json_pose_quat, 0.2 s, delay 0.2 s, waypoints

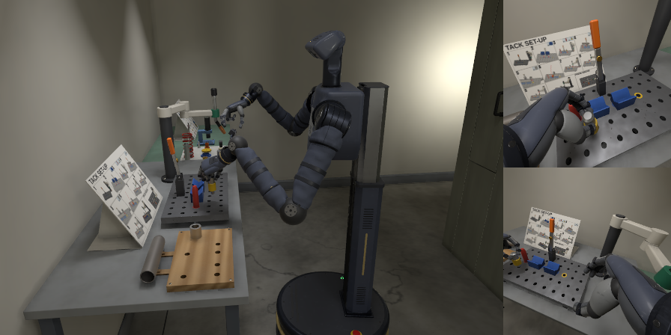R 479 -264 1086, 5 48 -87, 98 15 14, 62, tips 15 8 124, 24 85 125, 6 85 125, -10 40 66, -21 39 60. L 525 106 956, 9 -46 -89, -99 -12 -4, 17, tips 15 -31 124, 23 -63 125, 5 -64 124, -10 -43 56, -22 -42 51. Base. Camera 247 1463 1495, 8 -94 -34, -100 -7 -3
{"right": {"position": [0.479, -0.264, 1.086], "rotation": [0.139, -0.616, -0.747, -0.209], "gripper": 0.062, "thumb": [0.015, 0.008, 0.124], "index": [0.024, 0.085, 0.125], "middle": [0.006, 0.085, 0.125], "ring": [-0.010, 0.040, 0.066], "little": [-0.021, 0.039, 0.060]}, "left": {"position": [0.525, 0.106, 0.956], "rotation": [0.143, 0.725, -0.646, 0.192], "gripper": 0.017, "thumb": [0.015, -0.031, 0.124], "index": [0.023, -0.063, 0.125], "middle": [0.005, -0.064, 0.124], "ring": [-0.010, -0.043, 0.056], "little": [-0.022, -0.042, 0.051]}, "base": [0.000, 0.000, 0.000]}

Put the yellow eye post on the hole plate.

{"right": {"position": [0.478, -0.264, 1.086], "rotation": [0.138, -0.617, -0.745, -0.213], "ring": [-0.010, 0.040, 0.067], "little": [-0.021, 0.039, 0.059]}, "left": {"position": [0.542, 0.007, 0.956], "rotation": [0.154, 0.698, -0.673, 0.189], "gripper": 0.003, "thumb": [0.017, -0.052, 0.116], "index": [0.022, -0.052, 0.121], "middle": [0.006, -0.055, 0.120], "ring": [-0.010, -0.042, 0.056]}}
